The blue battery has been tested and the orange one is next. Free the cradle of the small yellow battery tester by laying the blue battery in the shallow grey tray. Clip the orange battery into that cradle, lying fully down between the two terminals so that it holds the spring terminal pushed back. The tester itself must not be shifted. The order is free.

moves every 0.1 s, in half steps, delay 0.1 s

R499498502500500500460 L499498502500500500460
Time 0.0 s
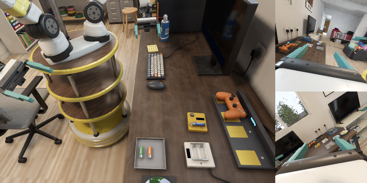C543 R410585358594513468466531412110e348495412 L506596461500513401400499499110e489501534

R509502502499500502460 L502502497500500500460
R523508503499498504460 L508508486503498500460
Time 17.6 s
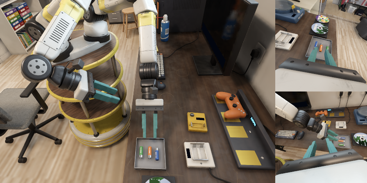C543 R471607361573566520526500404040e446529425 L500647340495564424400500506030e497542455

L497504498500500500488
L496510489
L495518481
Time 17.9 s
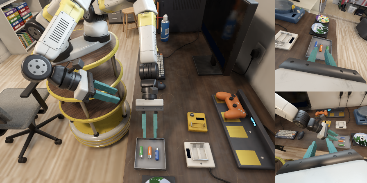C543 R471607361573566520526500404040e446529425 L500648339495565424400500506030e497544454

L495522476
L496524479
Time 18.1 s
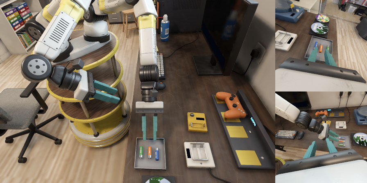C543 R471607361573566520526500404040e446529425 L500651336495565424400500506018e497548452

L497522485498502499500
L497518490
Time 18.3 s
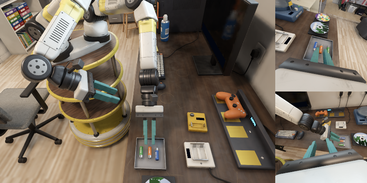C543 R471607361573566520526500404040e446528425 L500653334495565424400500506018e497549452

L498516496
L498510499
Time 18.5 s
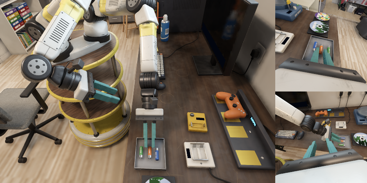C543 R471607361573566520526500404040e446528425 L500656333495564424400500507018e498554451

L497506500
L499502502
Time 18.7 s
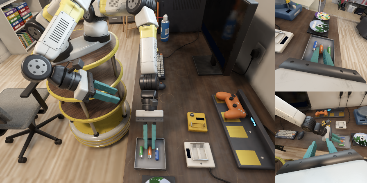C543 R471607361573566520526500404040e446528425 L500657332495564424400500507018e498554451

hold
hold
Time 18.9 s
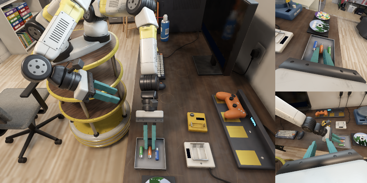C543 R471607361573566520526500404040e446528425 L500657332495564424400500507018e498555451

L496498502500500500482
hold
hold
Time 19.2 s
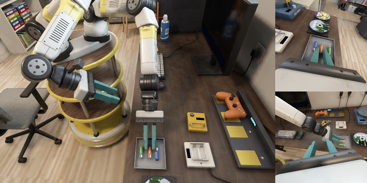C543 R471607361573566520526500404040e446528425 L500657332495564424400500507018e498555451

hold
hold
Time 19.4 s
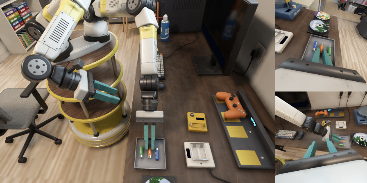C543 R471607361573566520526500404040e446528425 L500657332495564424400500507013e498555451

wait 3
R502500507500494500500e494500491 L498492503
R509502512500488500500e491496486 L498482503
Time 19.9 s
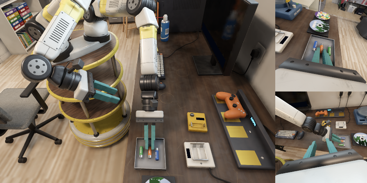C543 R472607361572566521528500404040e445528425 L500657332495564424400500507013e498554451

R517506518500480500500e487496480 L497468508
R523510523500474500500e485496476 L495460516500504500500
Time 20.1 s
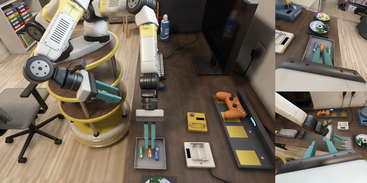C543 R474608363571566526535500406040e444527423 L500654333495564424400500507013e498552452

R527510528500470500500e487502475 L492458540500510500500
R528510529500466500500e494514478 L495458566500516500500
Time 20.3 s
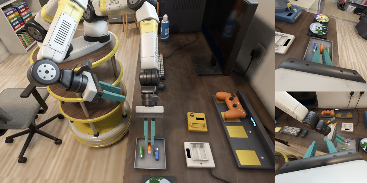C543 R477610366567566534545500411040e442527421 L500649336493565424401500510013e502550457

R530510530500466500500e497518478 L492456587500524500500
R528512529500466500500e495516476 L493452598499528502500
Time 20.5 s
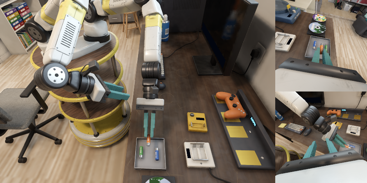C543 R479611368563566541554500416040e442527420 L499646343489565425401501515013e506550463

R528512529500466500500e500522477 L492450602499528502500
R527512528500466500500e500524477 L490452603499528502500
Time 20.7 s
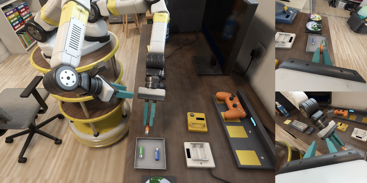C543 R482612371557566549565500424040e442529418 L499641353481565426403500525013e517558480

R525512527500468500500e498522476 L490454603499528502500
R522510524498472499500 L492456602499528502500
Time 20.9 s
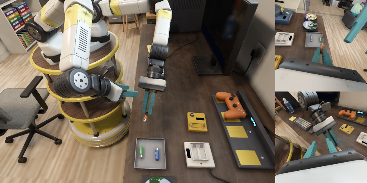C543 R486614375549566558576501435040e441532415 L498635367472565429407500537013e524565500

R514506518501478498500 L492458600499528502500
R509504512501486498500e499516484 L492460592500526500500
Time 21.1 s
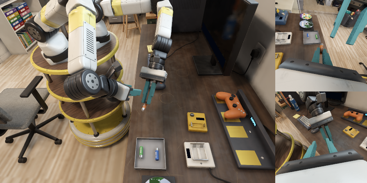C543 R488615377545566561581500441040e442533414 L498632376467564431410501544013e525567506

R504502505e496506489 L492470570502520501500
R499498502 L492480547500514503500
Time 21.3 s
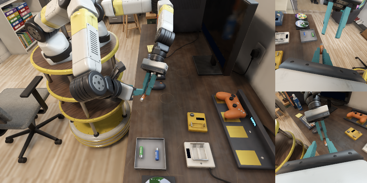C543 R489615378542565563583500444040e441534413 L497627386460565435415501553013e525570518

R497498500500500500500 L495490524499508502500
hold
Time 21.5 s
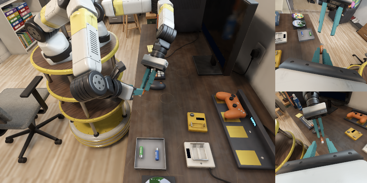C543 R489615378542565563583500444040e441534413 L497626389458564436417500555013e525572521

hold
hold
hold
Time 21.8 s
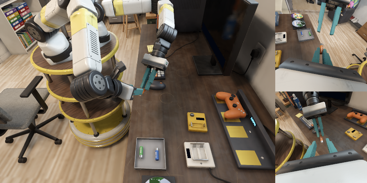C543 R489615378542565563583500444040e441534413 L497626389457564436417500556013e525572521

hold
R496496499 L497498498
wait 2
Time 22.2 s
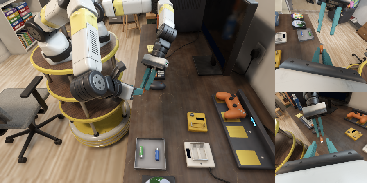C543 R489615378542565563583500444040e441534413 L497626389457564436417500556013e525572520

L497498500
hold
R497500500500500500484
R501506506
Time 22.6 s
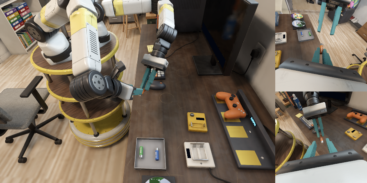C543 R489615377542565563583500444040e441534413 L497626389457564436417500556013e525572520

R504512511
R510520520501500498500
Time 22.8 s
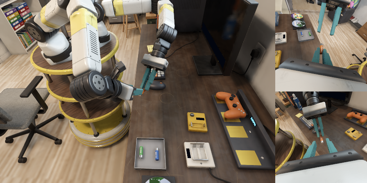C543 R489616378542565563583500444040e442534413 L497626389457564436417500556013e525572520

R513528525
R513528525501500498500
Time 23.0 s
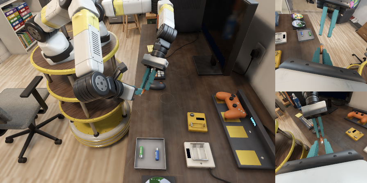C543 R491618380542565563583500444024e442535414 L497626389457564436417500556013e525572520

R511524521
R509520517
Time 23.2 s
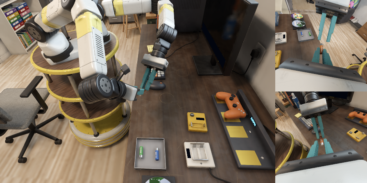C543 R493622383543564564583500444024e444536415 L497626389457564436417500556013e525572520

R506514515
R503508510
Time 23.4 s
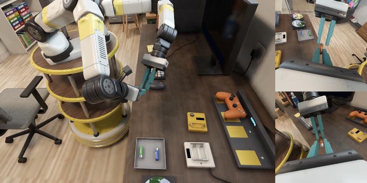C543 R494624385542564564583500444024e445537416 L497626389457564436417500556013e525572520

R501504506
hold
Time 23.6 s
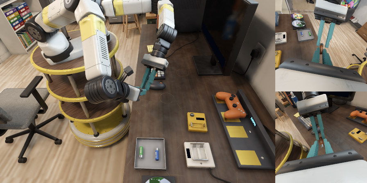C543 R494625386543564564583500444024e445537416 L497626389457564436417500556013e525572520

hold
R497498500500500500476
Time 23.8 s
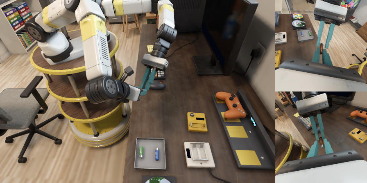C543 R495625386542564564583500444024e445537416 L497626389457564436417500556013e525572520

hold
hold
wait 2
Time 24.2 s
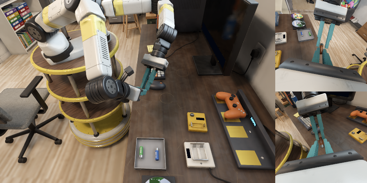C543 R495625386542564564583500444013e445537416 L497626389457564436417500556013e525572520

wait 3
L498498499500500500518
hold
hold
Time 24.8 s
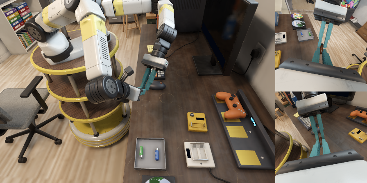C543 R495625386543564563583500444012e445537416 L497626389457564436417500556013e525572520

hold
hold
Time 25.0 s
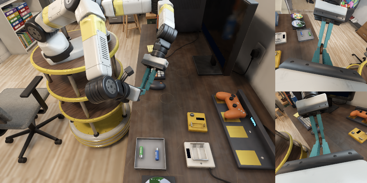C543 R495625386543564564583500444012e445537416 L497626389457564436417500556027e525572520

hold
R495496496 L498496503
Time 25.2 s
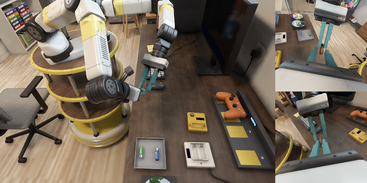C543 R495625386542564564583500444012e445537416 L497626389457564436417500556031e525572520

R492490491 L501492508
R494486485500502500500 L508484516
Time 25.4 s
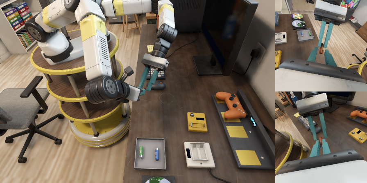C543 R494625385542564564583500444012e445537416 L497626389457564436417500556031e525572520

R500484477500508500500 L516478522501498498500
R515492474500516500500e499508494 L526486522501492498470
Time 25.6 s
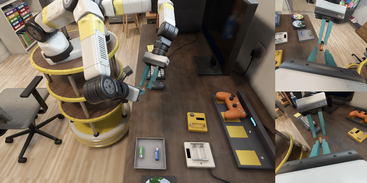C543 R494623383543564563582500443012e444537415 L498624391457564436417500555031e525571522

R537504475498526499500e507512500 L536500515500482500500
R554514478498532499500e511512506 L545518507500474500500
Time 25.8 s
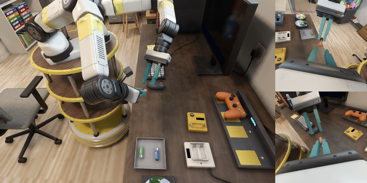C543 R497623380548565560578500437012e444537415 L502623393460565435414500552031e525569525

R561518479500536500500e511512508 L551530499500468500500
R563520477500536500500e513512513 L555538494503464500500
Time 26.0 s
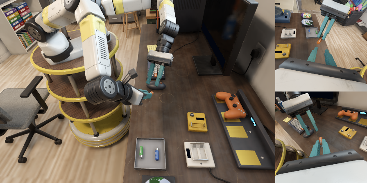C543 R503625378555565553570500428012e445538416 L508625394468565431409500542022e525568527

R561520476498538499500e513512515 L559538492503464500500
R561520476498538499500e517512518 L565530484501464498500
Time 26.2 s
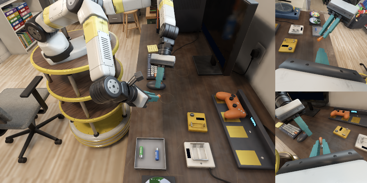C543 R512628374563565543556500417012e447539418 L516631392479565427404499526000e524562527

R561520476500538500500 L574524476501464498500
R562518474500538500500 L580518471501464498500
